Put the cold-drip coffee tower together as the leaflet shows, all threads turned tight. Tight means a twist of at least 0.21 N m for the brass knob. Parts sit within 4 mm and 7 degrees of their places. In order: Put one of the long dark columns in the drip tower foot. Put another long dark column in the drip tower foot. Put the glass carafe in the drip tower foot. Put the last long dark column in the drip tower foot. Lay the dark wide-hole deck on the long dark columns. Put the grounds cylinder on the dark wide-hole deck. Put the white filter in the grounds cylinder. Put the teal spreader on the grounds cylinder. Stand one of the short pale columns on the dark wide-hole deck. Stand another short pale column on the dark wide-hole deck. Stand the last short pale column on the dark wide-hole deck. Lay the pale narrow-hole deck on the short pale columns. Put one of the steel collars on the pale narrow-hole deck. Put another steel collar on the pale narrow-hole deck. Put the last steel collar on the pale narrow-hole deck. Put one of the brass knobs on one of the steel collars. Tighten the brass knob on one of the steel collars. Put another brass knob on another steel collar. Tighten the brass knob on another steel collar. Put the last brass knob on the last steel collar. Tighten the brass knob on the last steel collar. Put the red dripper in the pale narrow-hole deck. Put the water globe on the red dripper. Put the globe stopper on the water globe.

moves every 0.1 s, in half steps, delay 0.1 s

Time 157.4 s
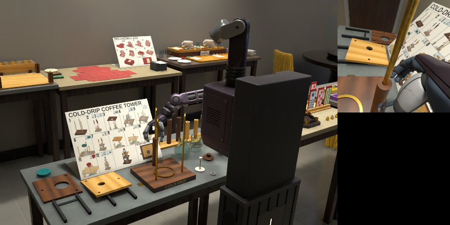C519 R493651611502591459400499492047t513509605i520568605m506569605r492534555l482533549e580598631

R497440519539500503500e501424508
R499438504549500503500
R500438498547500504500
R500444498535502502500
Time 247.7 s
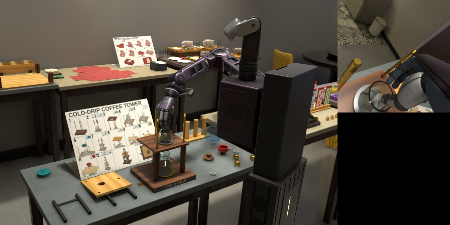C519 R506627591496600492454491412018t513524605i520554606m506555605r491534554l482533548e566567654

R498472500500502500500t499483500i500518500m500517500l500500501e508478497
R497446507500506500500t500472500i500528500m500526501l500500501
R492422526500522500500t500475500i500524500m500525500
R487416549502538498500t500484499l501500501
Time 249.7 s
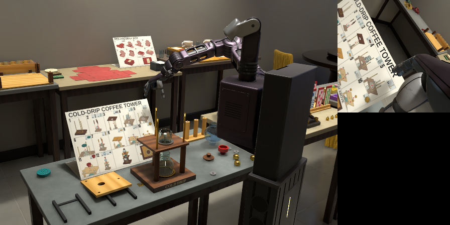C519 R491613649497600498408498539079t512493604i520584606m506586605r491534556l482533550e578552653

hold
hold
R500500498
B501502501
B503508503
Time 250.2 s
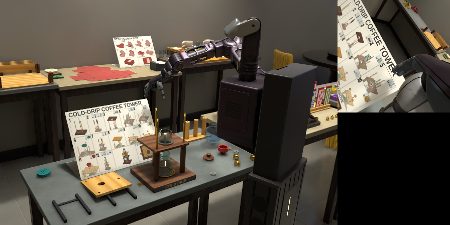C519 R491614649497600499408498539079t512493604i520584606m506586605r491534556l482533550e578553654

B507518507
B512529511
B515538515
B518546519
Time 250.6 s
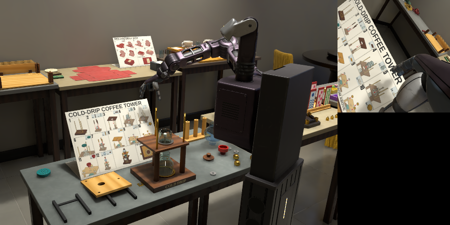C519 R481614643497600499407497537079t512493604i520584606m506586605r491534556l482533550e564553648

B521553522
B523558523
B524563525
B525566527
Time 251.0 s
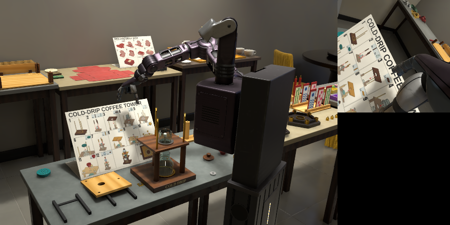C519 R454614625497600499405498531079t512493604i520584606m506586605r491534556l482533550e536553634

B526568528
B527568527
B525565526
B524562525
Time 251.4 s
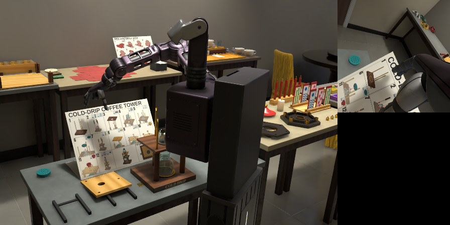C519 R422614599497600499403498524079t512493604i520584606m506586605r491534556l482533550e504553615

B522558523
B521552520
B517544518
B514536515
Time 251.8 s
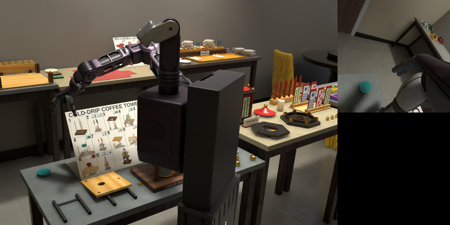C519 R398614576497600498402498517079t512493604i520584606m506586605r491534556l482533550e480553599

B511527511
B507517506
hold
hold
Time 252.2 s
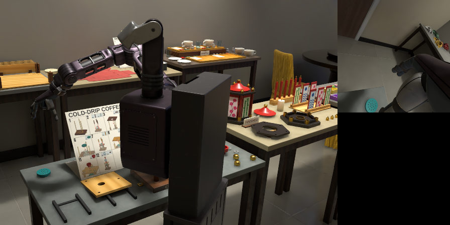C519 R387614566498600498401498515079t512493604i520584606m506586605r491534556l482533550e471553592

hold
R499488504500504500500 B500501500
R491486508500510500500
R483518517502520500500
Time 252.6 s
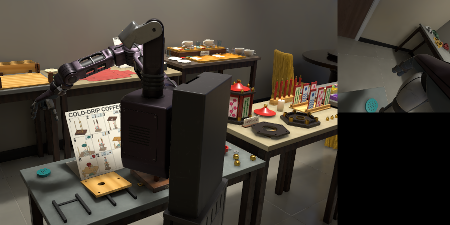C519 R388612567497600498401498517079t512493604i520584606m506586605r491534556l482533550e471552592

R477564533502530498500
R474604545500538498500e458566502
R470622550500542498500
R470630546502540498500
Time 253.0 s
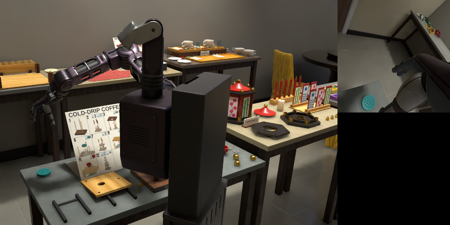C519 R384623573498600499406499534080t512493604i520584606m506586605r491534556l482533550e466559591

R471630542502538500500e449598487
R475634539502536500500
R477632541502534500500
R479622532502528500500
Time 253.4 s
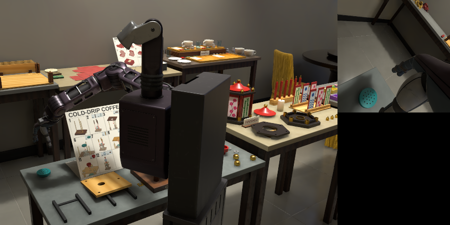C519 R377654583500600499420500560080t512493604i520584606m506586605r491534556l482533550e454583587

R484610523502522500500
R492584512500514502500e476562468
R497558505500506502500
R500528500
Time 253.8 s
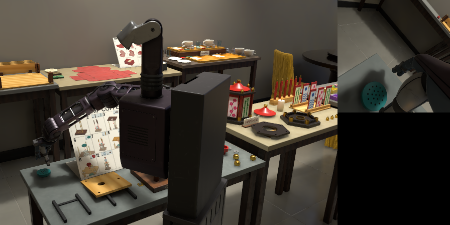C519 R374674588500600499429501571080t512493604i520584606m506586605r491534556l482533550e449596581

R502510498
hold
hold
R500518498t500506500i500498499m500495500
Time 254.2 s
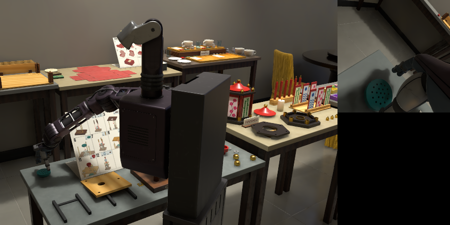C519 R374677588500600500429500571080t512493604i520584606m506586605r491534556l482533550e449597581

R498536498i500498499
R498544498i500500499m500495500
R500534498t500504500m500495500
R502520498t500505500i500503498m500495500
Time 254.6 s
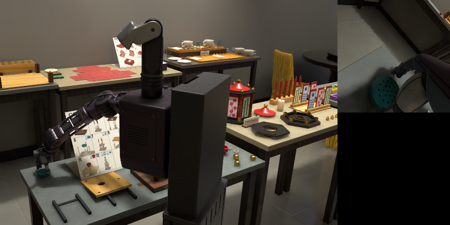C519 R374684588500600499429500571068t512499604i519579607m506580605r491534556l482533550e448603577

Rt500506500i501506498m500495500
Rt500505500i501508498m500495500
R500498498t500505500m500495500
Rt500505500m500495500
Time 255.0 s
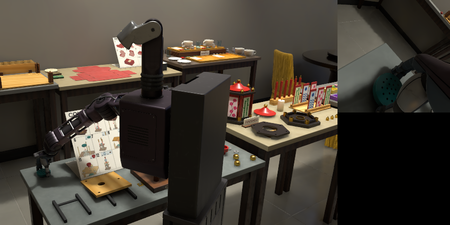C519 R374685588500600499429500571061t512505604i520584606m506574605r491534556l482533550e448604577

Rt500501500m500495500
Rt500505500i500498500m500498499
Rt500511500i499495502m500495499r500500498l500500498
Rt501517499i499493502m500493499
Rt501514499r500500497
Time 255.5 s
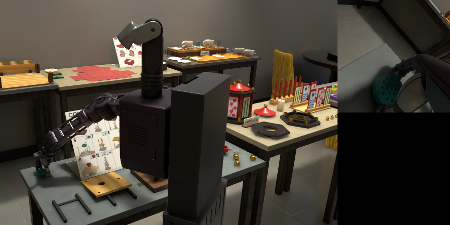C519 R374685588500600500429500571059t513507605i520584606m506573605r491534555l482533549e447604577

Rt500513499i500495501m499489499l500500498
Rr500500498
Rm500488498r500500498l501501498
Rr500500498l501501498
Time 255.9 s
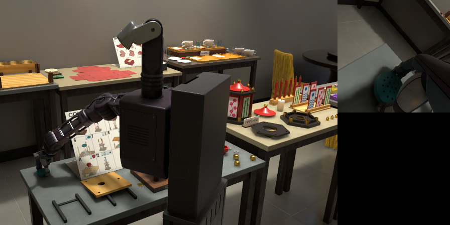C519 R374685588500600500429500571053t513510605i519578607m505574606r491534552l482533547e447604577

hold
Rr500500498l500500498
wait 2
Rt498513498r500501498l500501499
hold
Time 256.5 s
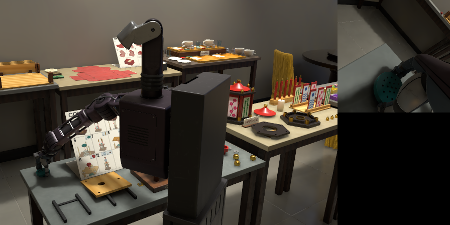C519 R374685588500600500429500571053t513510605i520577607m505574605r492534549l482534543e447604577

hold
Rt500506500m500494500
Rt501500500m500499500r500499501l500499500
Rt501498500i500502500m500502500
Rt501496500i500503499m500504500
Rt500487500i500505499m500511500r500500501l500500501
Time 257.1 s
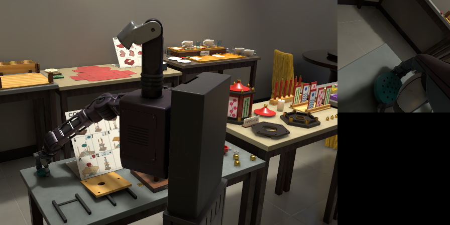C519 R374685588500600500429500571056t513508605i520578607m505575606r492534548l482534543e447604577

Rt500485500i500506499r500500503l500499503
Ri500508498
Rr500501504l501499504
Ri500502500r500500504
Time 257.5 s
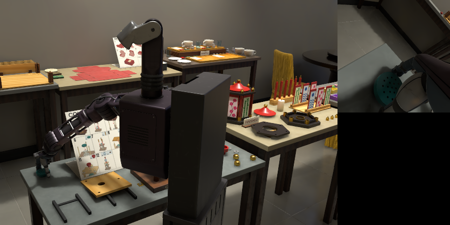C519 R374685588500600500429500571080t513493604i520585606m505586606r492533551l482533546e447604577

Rr500501503l501500503
Rr500500502
hold
Rl500500501
R502496498
R502478498
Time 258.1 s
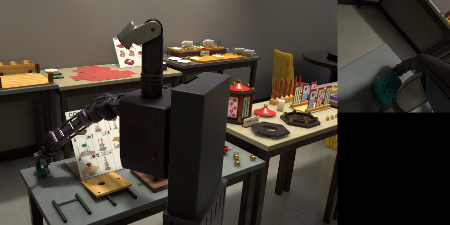C519 R374685588500600500429500571081t513493604i519585605m505586606r492534555l482533549e447604577

R501456496
R499442496
R501444496e501458516
R502460498
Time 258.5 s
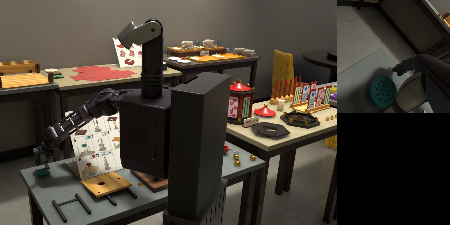C519 R374677588500600500429500571081t513493604i519585605m505586606r492534555l482533550e449597581

R502482498502502500500
R500506498
R500522498
R502520498
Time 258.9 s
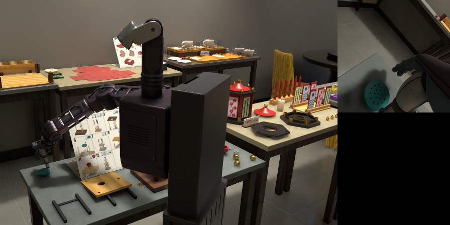C519 R374674588500600501430499571081t513493604i519585605m505586606r492534555l482533550e448596581

R502508498
hold
hold
hold
R498518502t500506500i500496500m500496500
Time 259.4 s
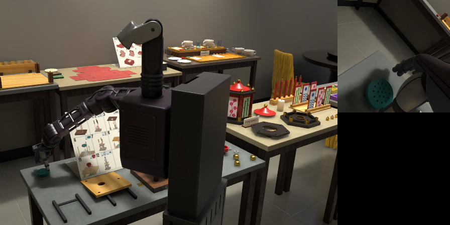C519 R374677588500600500430500571081t513493604i519585605m505586606r492534555l482533550e448598580

R495536505
R494542503t499505500i500496500m500496500
R498534498t499505500i501496500m500496500
R500520498t500506500i501496500m500496500
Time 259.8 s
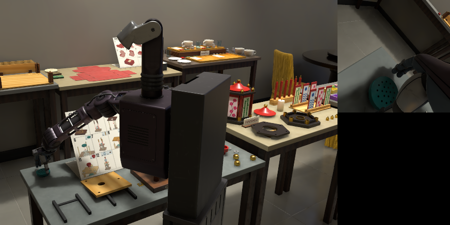C519 R373683589500600500430500571070t513499604i519581606m505582606r492534555l482533550e447604576

Ri500496500m500496500
Rt500505500i500496500m500495500
Rt500505500i500496500m500495500
Rt500505500i500496500m500495500
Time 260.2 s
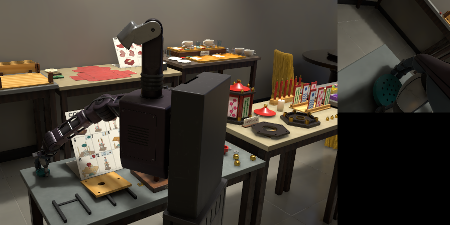C519 R373685589500600500430500571058t513505604i520575606m505576606r492534555l482533550e447605576

R502498500t500505500i500496500m500495500
Rt500499500i500496500m500500499
Rt500504500i500499500m500499499
Rt500511500i499497500m500496500r500500498l500500498
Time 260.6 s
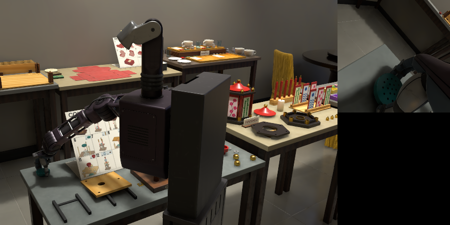C519 R373685589500600500430500571054t513506604i520572606m505573605r492534555l482533550e447605576

Rt501518499i499495500m500493500
Ri499494500r500500497
Ri500492500m500491499l501500498
Rt501515498r500500498
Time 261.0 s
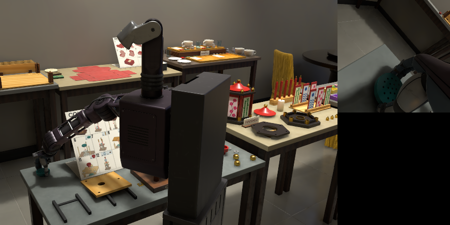C519 R373685589500600500430500571051t513509605i520573606m505573605r492534552l482533548e447605576

R502496498r500500498l501500498
R502486498r500500498l500500498e498484498
R500474498e497472496
R499460496r500500498l500500498e497460496
R502452498e500454502
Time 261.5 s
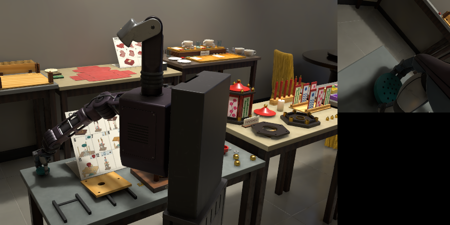C519 R373682589500600500430500571051t513509605i520572606m505573605r492534550l482533545e447600576

R502440500e501446508
R502446498r499501499l500501499e501452504
R499450496e500454500
R501456496e500456498
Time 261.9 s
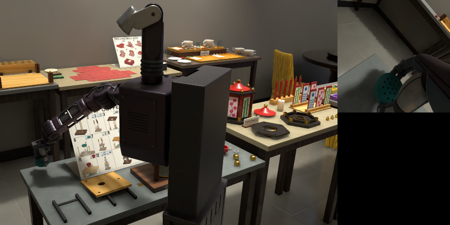C519 R373671589500600500430500571051t513509605i520572606m505573605r492534548l482534544e447590577

R502454498e500456500
R502454498r500501499l500501499e500456500
R500454500e500456500
R500458498e500460500
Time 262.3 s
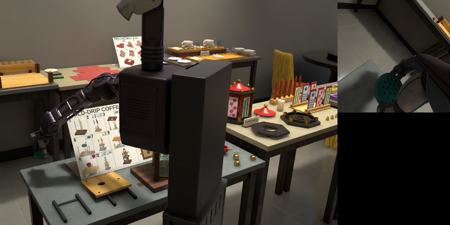C519 R373663589500600500430500571051t513509605i520572606m505573605r491535548l482534543e447583577

R502462498e500464500
R502462498e500462498
R502458498e500460498
R501454496e500456498
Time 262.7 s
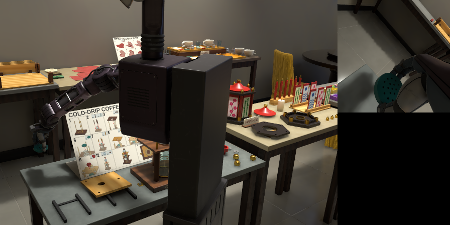C519 R373655589500600500430500571051t513509605i520572606m505573605r491535547l482535543e447575577

R502452498e500454500
R502458498e499460496
R500468498e499468494
hold
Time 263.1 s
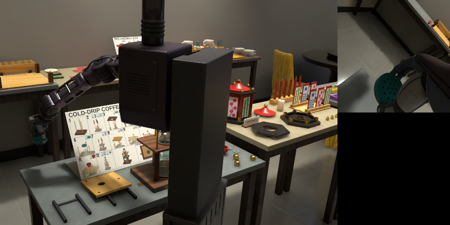C519 R373645589500600500430500571051t513509605i520572606m505573605r491535547l482535543e447564576

R502496498
hold
hold
hold
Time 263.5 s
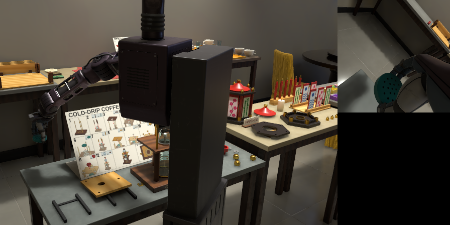C519 R373645589500600500430500571051t513509605i520572606m505573605r491535547l482535543e447564576

R503468493500498500500
R508440488500492500500
R523414467500476500500
R543408444500458500500e542412562
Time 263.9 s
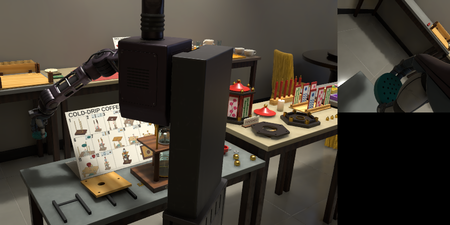C519 R374637588500600500427499569051t513509605i520572606m505573605r491535547l482535543e450556582

R556410425500446500500e549412558
R562420416500440498500
R563430411500436498500e553456543
R561438412500436498500
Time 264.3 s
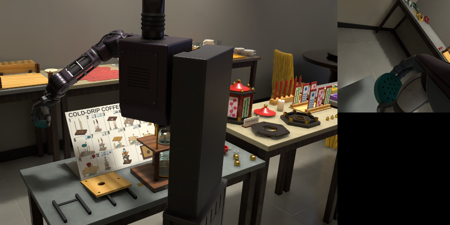C519 R383622575499600501409499542051t513509605i520572606m505573605r491535547l482535543e457543591

R562444414500436498500
R564448413500436498500
R564452413498436498500
R563454411498436498500e516446499
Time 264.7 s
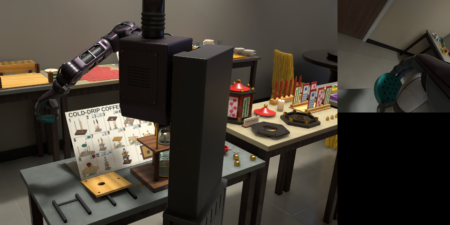C519 R397609556499600501400499494051t513509605i520572606m505573605r491535547l482535543e467533597

R561460412500436498500e509458496
R562466414500438498500e505470495
R558476416500438498500
R555486421498442498500
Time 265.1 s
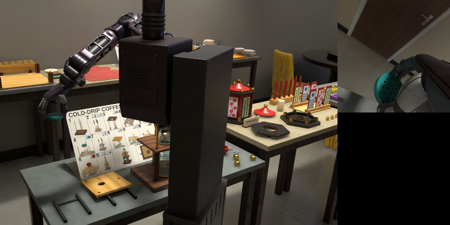C519 R409601540500600501412500452051t513509605i520572606m505573605r491535547l482535543e468526596

R542502438498456498500
R529514458500470500500
R515516479
hold
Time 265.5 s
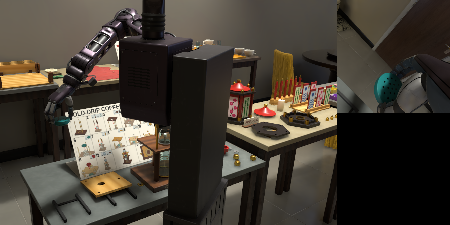C519 R417602529499600501429500430051t513509605i520572606m505573605r491535547l482535543e465525594

R502502498498500498500
hold
R499498496
hold
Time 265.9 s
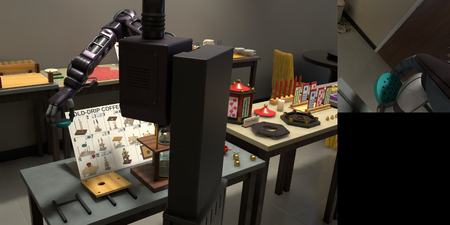C519 R417603529500600499429500429051t513509605i520572606m505573605r491535547l482535543e465525594

hold
B499498500
B496492500
B491484500
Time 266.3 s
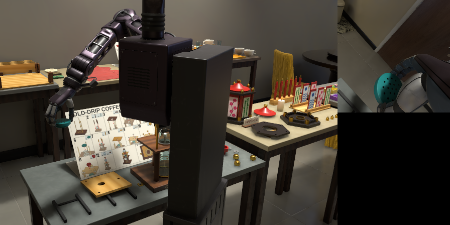C519 R417602529500600499429500429051t513509605i520572606m505573605r491535547l482535543e466525594

B486475500
B481467500
B477459500
B473453500
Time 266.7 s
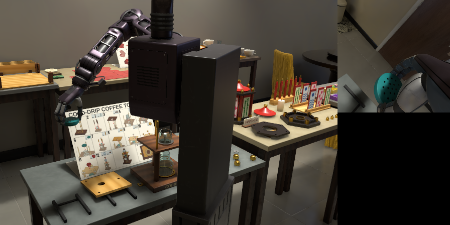C519 R427602536500600500429500430051t513509605i520572606m505573605r491535547l482535543e478525603

B470447500
B467443499
B465439499
B464436500
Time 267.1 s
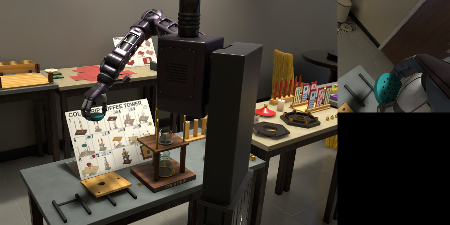C519 R445602549500600499429500430051t513509605i520572606m505573605r491535547l482535543e493525614

B464436500
B463436500
B464438499
B466441500
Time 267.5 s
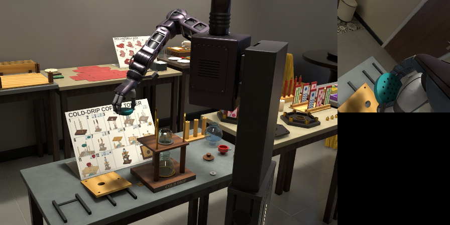C519 R473602569500600499429500430051t513509605i520572606m505573605r491535547l482535543e524525635

B468444500
B471449500
B475456499
B479462499
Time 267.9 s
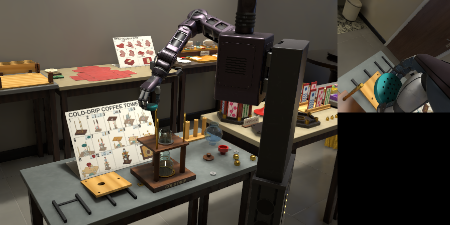C519 R492602582500600499429499430051t513509605i520572606m505573605r491535547l482535543e539525646

B483470500
B487478500
B492487500
hold
